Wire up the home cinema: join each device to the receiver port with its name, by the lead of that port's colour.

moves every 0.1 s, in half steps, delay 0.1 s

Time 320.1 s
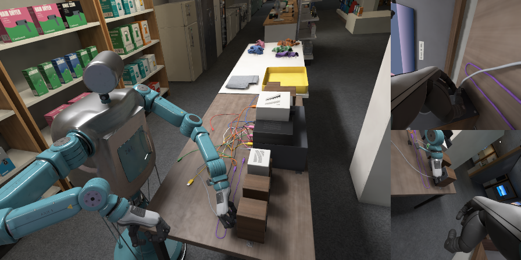C533 R452656342503596472599501513017t517524607i517569608m507544574e357612332 L517703389554581477538501592007t519470607i518440608m507455563e479646487

L473432532502490500500t499500500m500501507
L478414550500480500500m500500506
L500416572498472498500
L524432592500468498500m500499503
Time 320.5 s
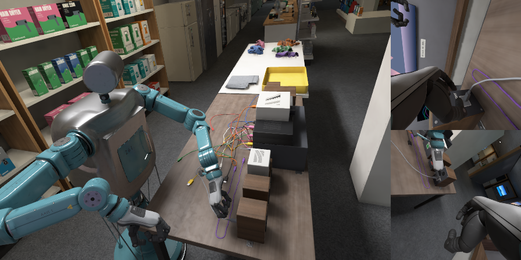C533 R452656342503596472599501513017t517524607i517569608m507544574e357612332 L511690396555581481532500595012t518473607i518434608m507457571e485644497

L537456605500464500500
L541476613500460500500
L542492617502458498500
L542498619502458498500
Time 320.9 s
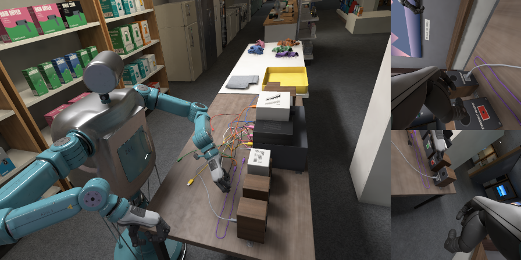C533 R452656342503596472599501513017t517524607i517569608m507544574e357612332 L517679418559580496506501600012t518472607i518434608m507456574e488644515

L542500619502456498500e492502577
L540502617502456498500e492498571
L540506615502456498500e487500567
L540514615502458498500e483502564
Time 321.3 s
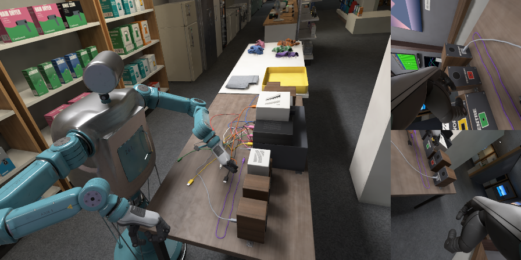C533 R452656342503596472599501513017t517524607i517569608m507544574e357612332 L526679444559579515474501597012t518472607i518434608m507456574e486645532

L539526613502460498500e479504560
L537544607502462498500e474508554
L532564592502468498500
L526574576502474500500
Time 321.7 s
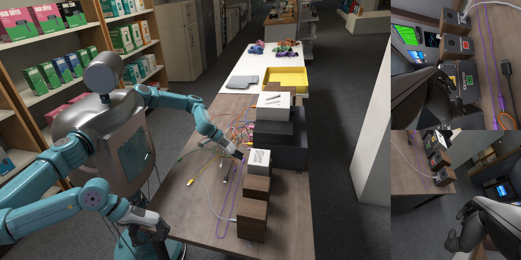C533 R452656342503596472599501513017t517524607i517569608m507544574e357613332 L533685469553579532447501585012t518472607i518434608m507456574e481646545

L519568555502482500500
L513552535502488500500
L505530516500494500500
L500510504
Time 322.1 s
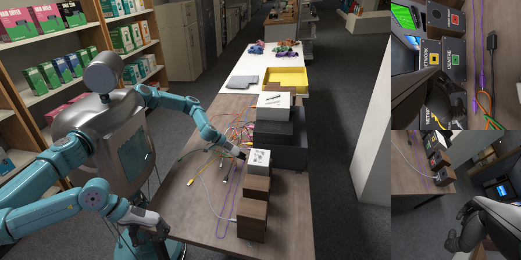C533 R452656342503596472599501513017t517524607i517569608m507544574e357612332 L537698482548578541435500576012t518472607i518434608m507456574e477650549

hold
hold
hold
L511510509t500501500i500499500
L520520520500504500500
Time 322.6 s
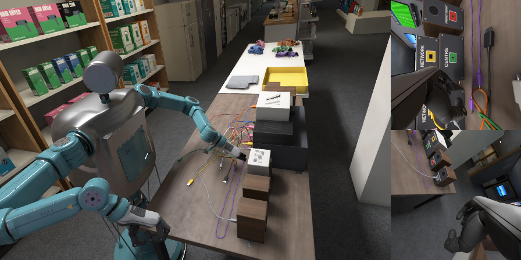C533 R452656342503596472599501513017t517524607i517569608m507544574e357612332 L537700483547578541435500576012t518472607i518434608m507456574e476650549

L527528530502506500500
L527532532502508500500
L520538522
L513540515500504500500
